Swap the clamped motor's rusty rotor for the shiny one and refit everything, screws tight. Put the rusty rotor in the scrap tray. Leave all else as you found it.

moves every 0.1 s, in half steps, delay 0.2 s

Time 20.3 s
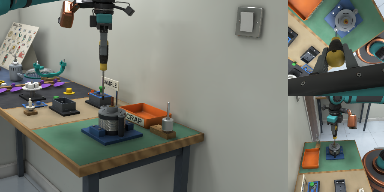C515 R471539553500600500505500400032

R497498498501640498500
R497498498501644498500
R497500498501644498500
R496500499501644498500
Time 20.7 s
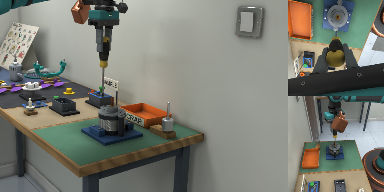C515 R471538552500600500434499425032

R496500499501644498500
R496500499500644500500
R497500498500644500500
R497500498500644500500
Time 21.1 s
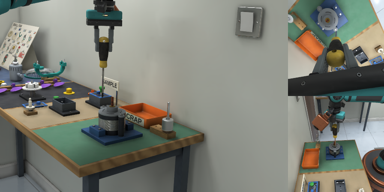C515 R471538552500600500400500497032

R497500498498644499500
R497500498499644497500
R497500498498644499500
R496500499498644499500
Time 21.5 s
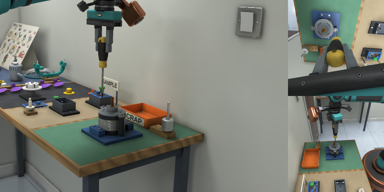C515 R471538552500600500430500571032

R496500499500644500500
R496500499500644500500
R497500498500644500500
R497500498500646500500
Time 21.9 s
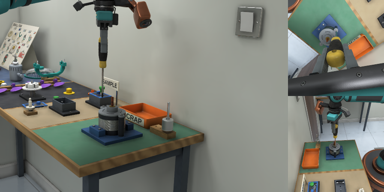C515 R471538552500600500505500600032

R498500499500646500500
R498502499500644500500
R498500499499640502500
R497500498499620502500
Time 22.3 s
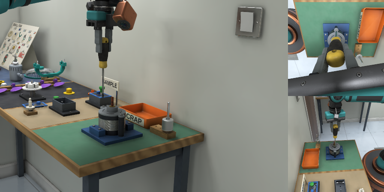C515 R471538552500600501577499564032

R496500499499594502500
R496500499500556500500
R496500499500528500500
hold
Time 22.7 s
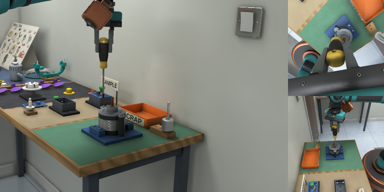C515 R471539552500600500600500510032

hold
hold
R498514499
R498528499
R498540499
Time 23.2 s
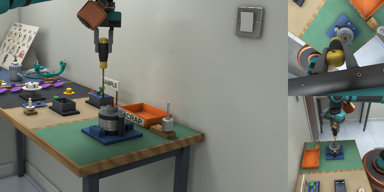C515 R471539552500600500600500506032

R497540501500494500500
R497532498500456500500
R498520499500412500500
R498510499500376500500
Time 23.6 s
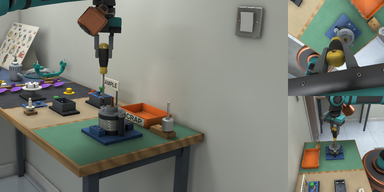C515 R471545552500600500600500508032

R498504499500364500500
R498502499498360499500
R498502499500358500500
R500502500500358500500
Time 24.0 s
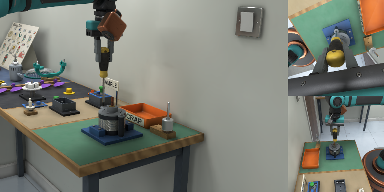C515 R471546552500600500574500567032

R500502500500358500500
R499502502501360498500
R497502501501358498500
R497502501501358498500
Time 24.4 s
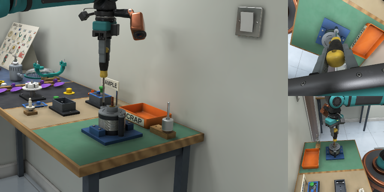C515 R472546552499600500502500600032

R499502502500358500500
R498504503500358500500
R496502502500360500500
R496502502502358501500
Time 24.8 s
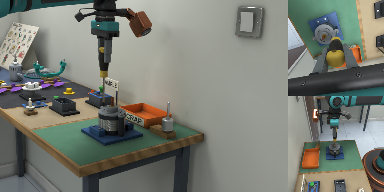C515 R472546552500600499429500571032

R496502502502358501500
R496504502502358501500
R494504501502360501500
R494502501502360501500
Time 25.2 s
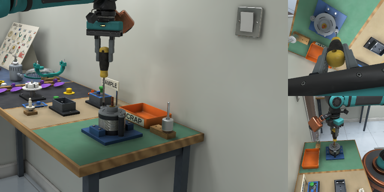C515 R472546552500600499400500498032

R494502501500358500500
R494502501500358500500
R496502499500358500500
R494502498500358500500
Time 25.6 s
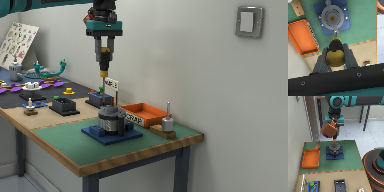C515 R471546552500600500432500426032

R494502498499362502500
R496504499500394500500
hold
R497504501499476502500
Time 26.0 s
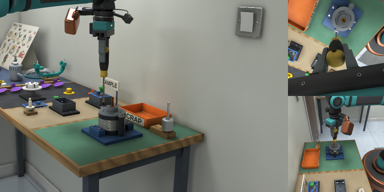C515 R471546552501600500506500400032

hold
hold
hold
R496498499500508500500
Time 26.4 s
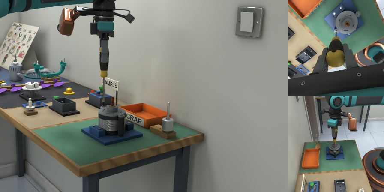C515 R471546552500600500523500403032

R496494499500520500500
R496494499500558500500
R497494501500598500500
R497496501500630500500
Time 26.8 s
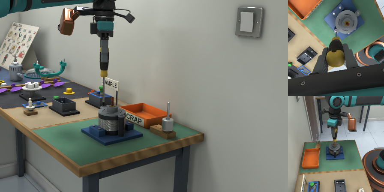C515 R471546552500600500513500401032

R500498500501642498500
R500500500501644498500
R498498499501646498500
R498500499501646498500
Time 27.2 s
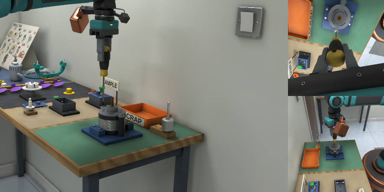C515 R471545553500600499441499419032

R498500499501646498500
R499500497501646498500
R499498497501646498500
R498498496500646500500
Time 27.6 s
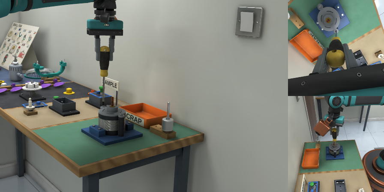C515 R472545552500600500401500490032

R498498496500646500500
R497500498500646500500
R497500498498648499500
R495500497498648499500
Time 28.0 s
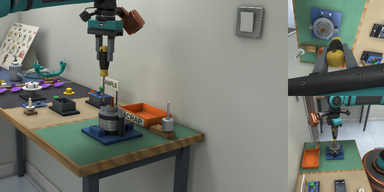C515 R472545552499600500426499567032

R495498497498646499500
R495498497500646500500
R494498498500644500500
R494500498500642500500
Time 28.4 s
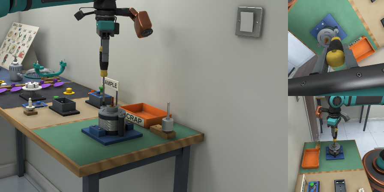C515 R472545552500600500500500600032

R494500498500640500500
R494500498499640502500
R496502499499640502500
R494506501499638502500
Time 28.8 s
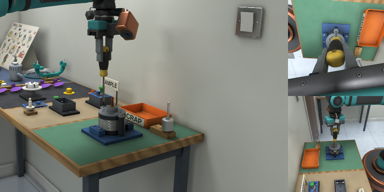C515 R471545551500600501572499569032

R496508502500584500500
R496506499500498500500
R498504499500418500500
R498504499500374500500
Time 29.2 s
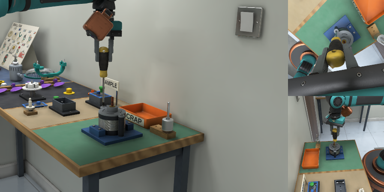C515 R471546552500600500598500519032

R500504500500360500500
R500504500500356500500
R500502500500356500500
R499504502501356498500
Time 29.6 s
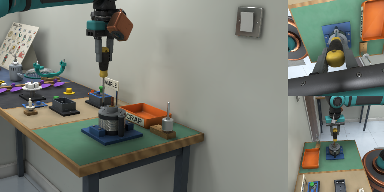C515 R472546552500600500558500581032

R497504501501356498500
R497504501501356498500
R499504502500356500500
R499504502500356500500
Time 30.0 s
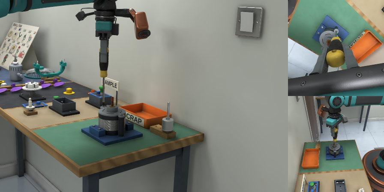C515 R472546552500600500481500598032

R499504502500356500500
R497504501502356501500
R496504502502356501500
R496504502502356501500
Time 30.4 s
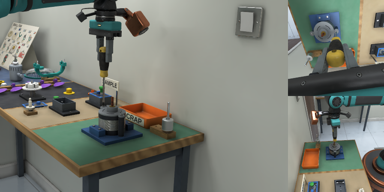C515 R472546552500600499416500554032

R496502502500356500500
R496502502502356501500
R494502501502356501500
R494504501502356501500
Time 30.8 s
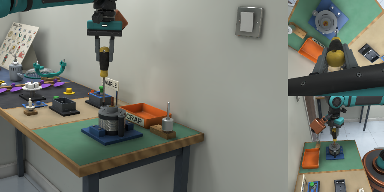C515 R472546552500600499403500477032

R493504500502356501500
R494502501500356500500
R496502499500356500500
R496504499500356500500
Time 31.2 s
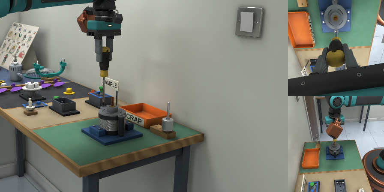C515 R471546552500600500450500413032

R496504499500378500500
R496504499500420500500
hold
hold
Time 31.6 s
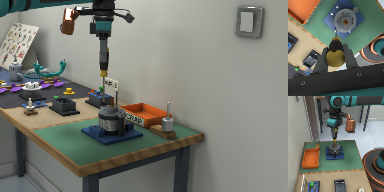C515 R471546552500600500518500402032

hold
hold
R496486499
R496470499500500500500
R496452499500516500500
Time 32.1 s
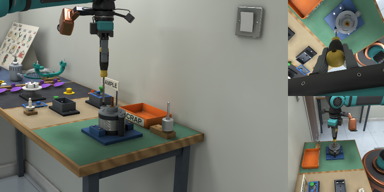C515 R471546552500600500522500403032

R496448499500538500500
R497462501500574500500
R497480501500606500500
R497492498500630500500
